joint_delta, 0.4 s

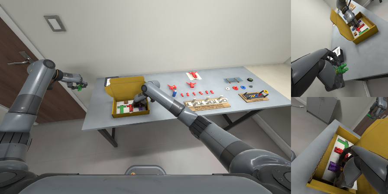R joints 42 14 -43 73 64 -71 -44, 557 46 15, -6 -5 -100, 3 100 -5, 18, tips 16 22 108, 26 69 108, 6 45 63, -14 43 56. L joints 25 54 -1 79 79 -79 -65, 616 456 165, 19 13 -97, -49 87 2, 9, tips 17 -27 108, 25 -61 109, 6 -45 64, -14 -43 57. Torso joints 675. Base. Head 0 50. Camera 127 1 645, 64 0 -77, 0 -100 0

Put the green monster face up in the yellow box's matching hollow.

R509543538605519447514499t501500500i500501500m500500506r500499505 L315515568738500506573491t501496498i499504499m500500501r500500500 B500500500
